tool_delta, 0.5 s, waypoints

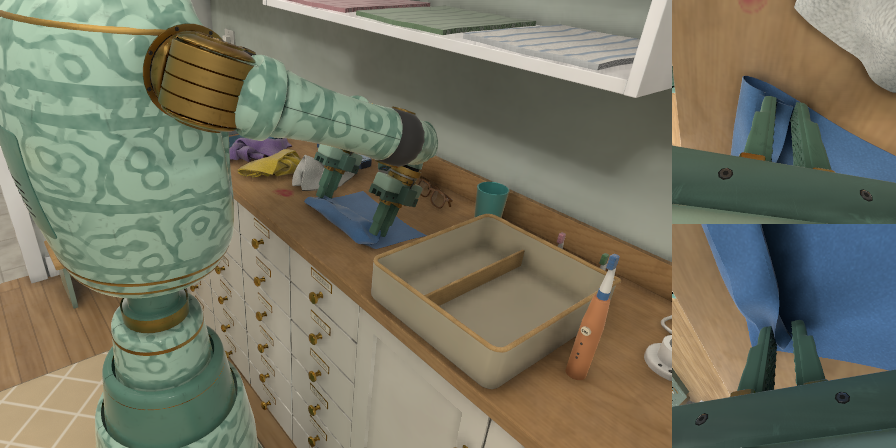R 113 574 994, -35 91 -24, 74 42 53, 16. L -10 578 1174, -34 91 -25, 74 42 52, 16. Base. Camera 600, 2 49 87, 100 -3 0

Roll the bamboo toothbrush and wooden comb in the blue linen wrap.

R500499482500500500500 L500500483500500500500 B500500500
